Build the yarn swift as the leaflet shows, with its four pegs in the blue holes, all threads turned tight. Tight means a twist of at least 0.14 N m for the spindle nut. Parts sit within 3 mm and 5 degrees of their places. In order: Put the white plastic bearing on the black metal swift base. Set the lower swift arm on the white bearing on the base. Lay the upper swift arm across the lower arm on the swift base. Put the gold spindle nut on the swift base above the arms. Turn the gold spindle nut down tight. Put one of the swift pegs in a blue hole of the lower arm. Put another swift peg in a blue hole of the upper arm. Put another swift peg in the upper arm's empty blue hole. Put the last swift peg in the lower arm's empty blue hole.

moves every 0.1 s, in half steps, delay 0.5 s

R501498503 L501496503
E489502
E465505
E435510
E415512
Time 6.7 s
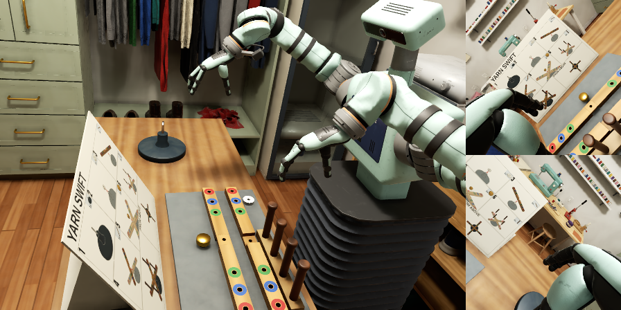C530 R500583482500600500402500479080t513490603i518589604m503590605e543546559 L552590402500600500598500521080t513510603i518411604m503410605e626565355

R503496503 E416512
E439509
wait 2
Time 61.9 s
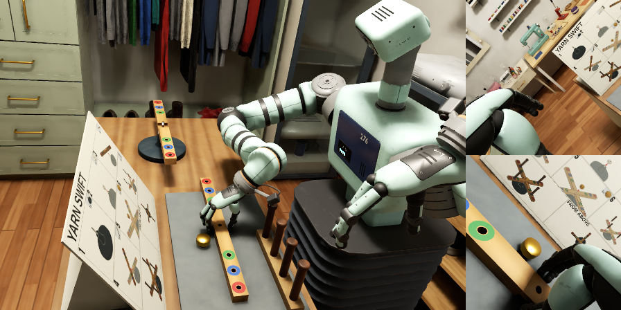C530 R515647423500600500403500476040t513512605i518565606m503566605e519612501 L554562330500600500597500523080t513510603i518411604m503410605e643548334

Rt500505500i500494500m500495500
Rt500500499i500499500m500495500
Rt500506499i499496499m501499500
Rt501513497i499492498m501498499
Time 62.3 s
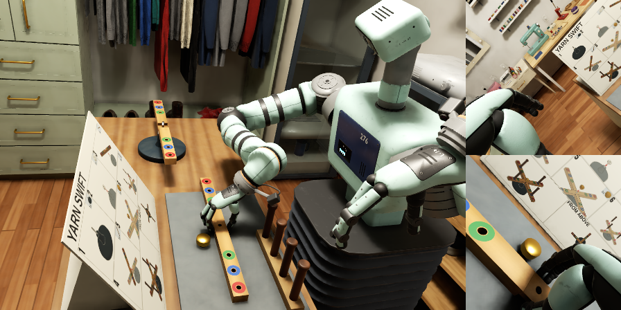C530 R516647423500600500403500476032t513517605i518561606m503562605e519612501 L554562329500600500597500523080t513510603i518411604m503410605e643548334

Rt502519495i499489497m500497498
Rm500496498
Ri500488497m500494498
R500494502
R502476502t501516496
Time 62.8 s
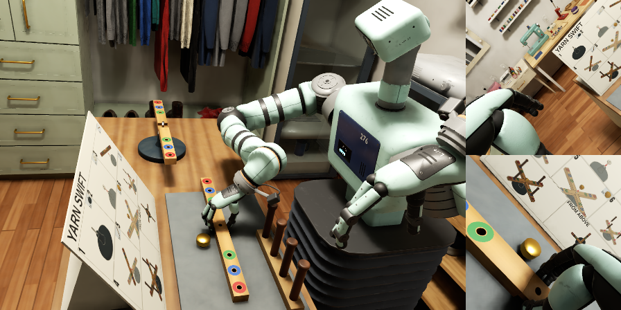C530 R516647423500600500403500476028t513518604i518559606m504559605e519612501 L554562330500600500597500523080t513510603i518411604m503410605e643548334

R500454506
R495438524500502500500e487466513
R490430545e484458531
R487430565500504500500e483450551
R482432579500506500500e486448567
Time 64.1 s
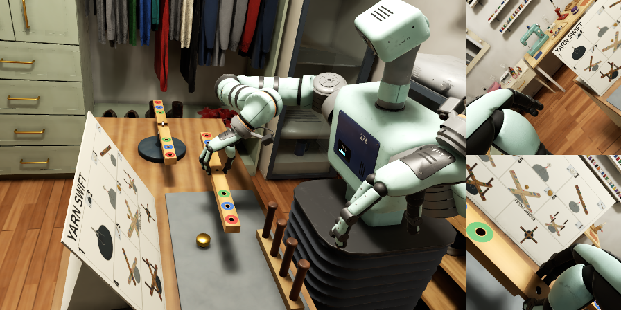C530 R509618450500600500401500483027t513519604i518558606m503559605e515590526 L554562330500600500597500523080t513510603i518411604m503410605e643548334

R473496604502534500500
R473498598502534500500
R470498582500536500500
R465496566500536500500
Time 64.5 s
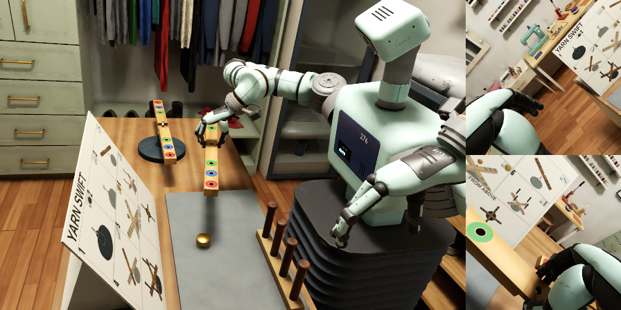C530 R503614472500600500400500503027t512519604i518558606m504559605e522584546 L554562330500600500597500523080t513510603i518411604m503410605e643548334

R463496548502536500500e506492508
R460496536502536500500e494496492
R460496530502536502500
R461496528500536502500
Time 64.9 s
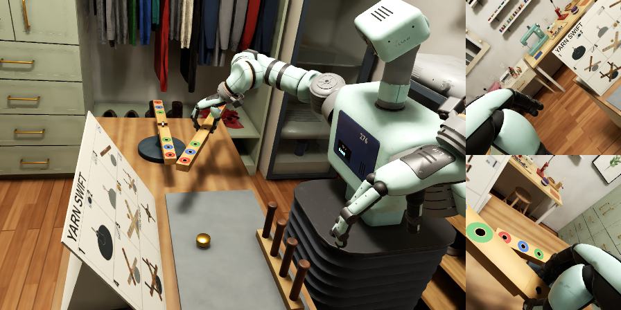C530 R497614493500600499404500529027t512519604i518558606m504559605e532580560 L554562330500600500597500523080t513510603i518411604m503410605e643548334

R463496528500534502500t503517496
R461496528500534502500e489476483
R462496530500536500500e489474483
R462496530500536500500e487476479
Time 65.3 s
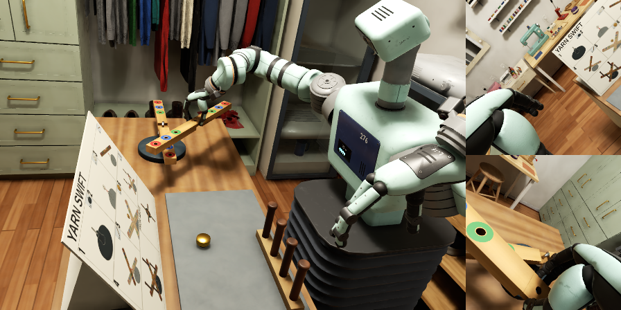C530 R488614502500600500416500554027t512519604i518558606m504559605e532578560 L554562330500600500597500523080t513510603i518411604m503410605e643548334

R461496528500536502500e487480479
R461494528500534502500e487478477
R461496528502534500500e487478475
R465496528502532500500e484480471
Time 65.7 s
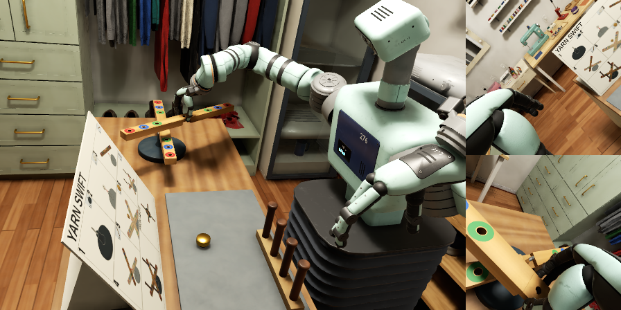C530 R479614509501600500434501575027t514519604i518558606m504559605e530573557 L554562330500600500597500523080t513510603i518411604m503410605e643548334

R471494524500528502500e487480473
R477496517500522502500e489486477
R487496513500514502500e491490482
R494496506500506502500e495494490
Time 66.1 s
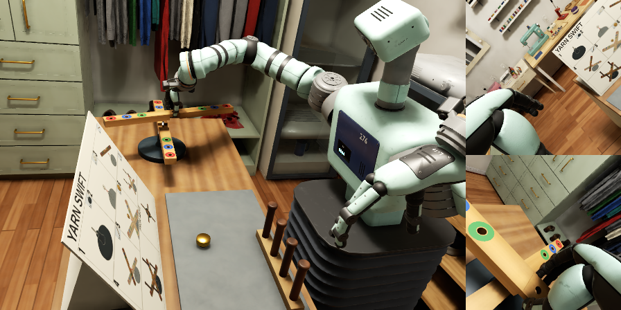C530 R470614515501600500457500590027t514519604i518558606m504559605e527568552 L554562330500600500597500523080t513510603i518411604m503410605e643548334

R498496502500502500500e498496494
R502496502
hold
R502496502500500502500t500517496
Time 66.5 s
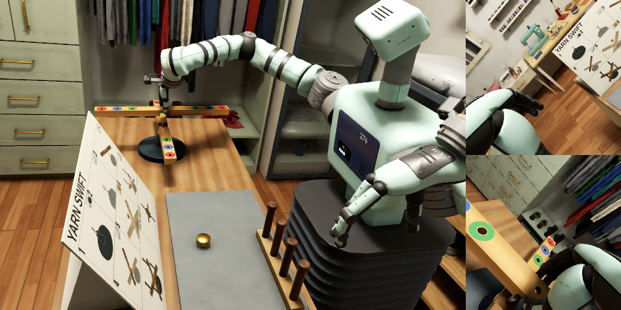C530 R464614519500600500473500596027t514519604i518558606m504559605e525564547 L554562330500600500597500523080t513510603i518411604m503410605e643548334

R502496502
hold
hold
hold
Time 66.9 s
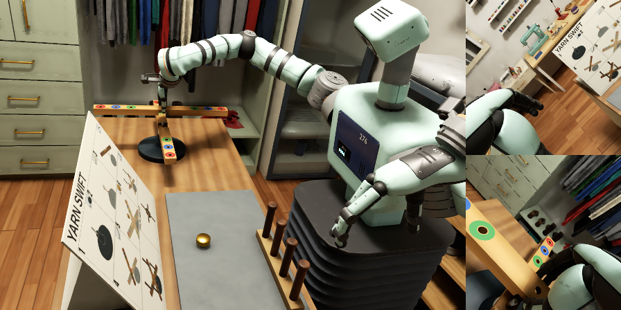C530 R464614519501600500474500597027t514519604i518558606m504559605e525563547 L554562330500600500597500523080t513510603i518411604m503410605e643548334

R504496500
R504496498
hold
hold
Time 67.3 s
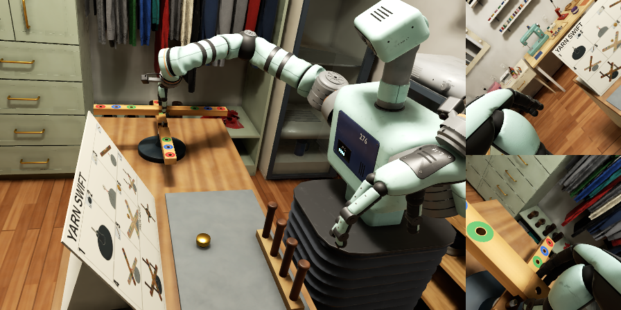C530 R464614519500600500474500597027t513519605i518558606m504559605e525564547 L554562330500600500597500523080t513510603i518411604m503410605e643548334

hold
R502512500
R502528498
R502532496
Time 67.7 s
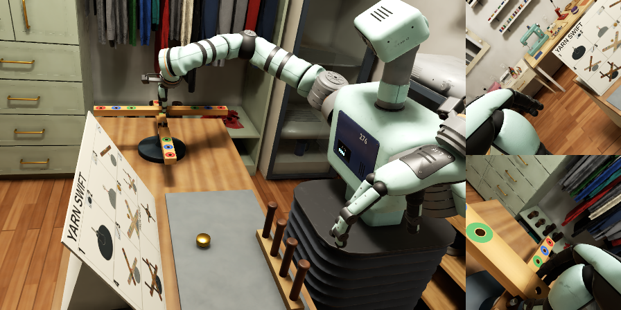C530 R464614519500600500474500597027t513519605i518558606m504559605e525563547 L554562330500600500597500523080t513510603i518411604m503410605e643548334

R502530496498500500500
R502522498
R502514500
R502512502
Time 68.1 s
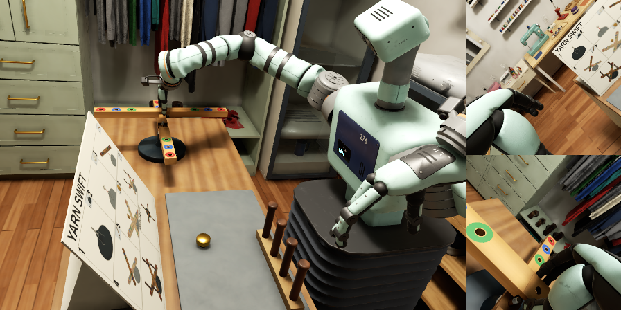C530 R464618519500600500474500597027t513519605i518558606m504559605e525565546 L554562330500600500597500523080t513510603i518411604m503410605e643548334

R504514502
R504510500
hold
R502496502
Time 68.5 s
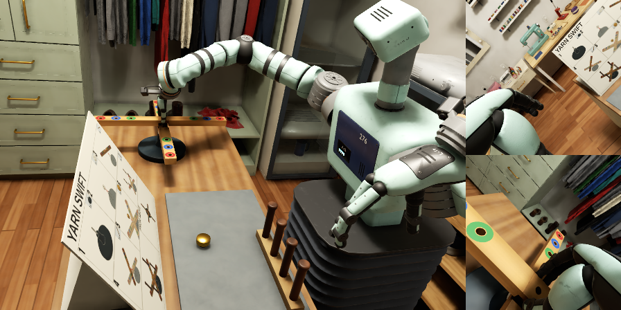C530 R463624518500600499474501597027t513519605i518558606m504559605e524568546 L554562330500600500597500523080t513510603i518411604m503410605e643548334

Rt503517496
hold
R502496502500504500500
R502498502t501513497i499491498m500496499
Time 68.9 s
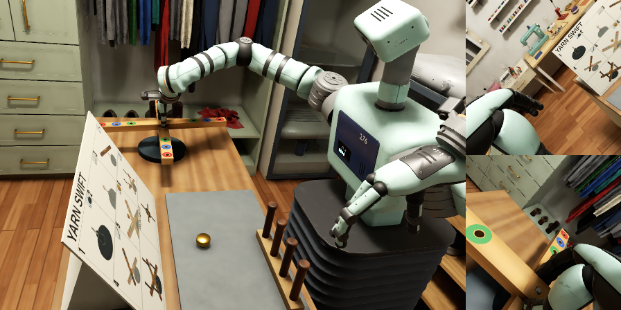C530 R464626518500600499474501597027t512519605i518558606m503559605e524569546 L554562330500600500597500523080t513510603i518411604m503410605e643548334

R500498500500502500500t500505499i500497499m500499499
Rt499500500i500501500m500501500
Rt500499500i500501500m500502500
R500498502t500498500i500502500m500502500
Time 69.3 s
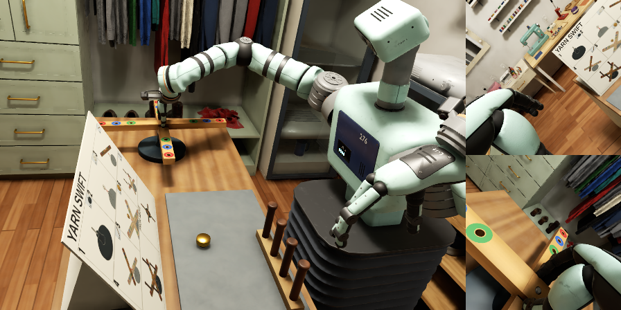C530 R464626518500600499475501597027t513519605i518558606m504559605e524569546 L554562330500600500597500523080t513510603i518411604m503410605e643548334

Rt500498500i500503500m500503500
Rt500495500i500508500m500506500
Ri500508500m500504500
hold
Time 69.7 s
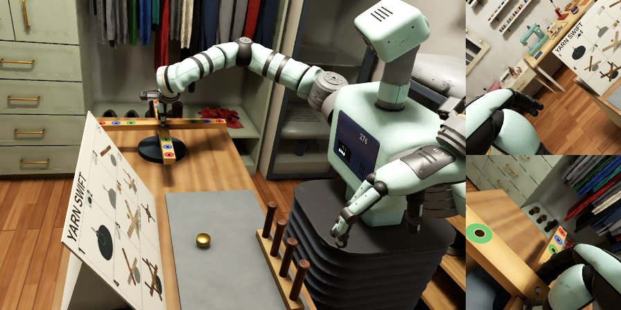C530 R463626518500600500476500597030t513517605i518559606m503560605e523569545 L554562330500600500597500523080t513510603i518411604m503410605e643548334

Rt500499500i499504500
hold
R502494500
R506476500i500500499
